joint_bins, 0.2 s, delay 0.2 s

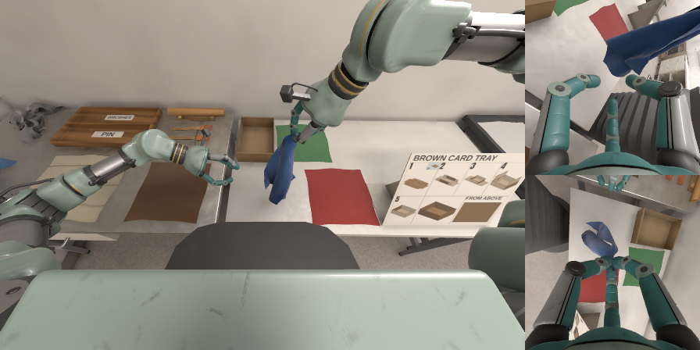R joints 109 42 -90 127 123 -84 131, 414 -86 1184, 18 34 -93, 94 -35 5, 1, tips 0 -9 146, 5 5 147, -8 3 147. L joints 45 53 -59 110 -85 60 -78, 425 102 1009, -1 -85 -52, -7 -52 85, 42, tips 0 30 145, 25 -14 146, -25 -14 145. Torso joints 471. Base. Head 0 57. Camera 96 1 1494, 54 0 -84, 0 -100 0

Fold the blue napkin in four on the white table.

129 128 127 131 127 130 155 9 128 128 128 128 128 128 128 128 128 128 126 128 127 128 128 128 83 128 130 129 132 125 129 124 126 129 129 128 128 128 128 128
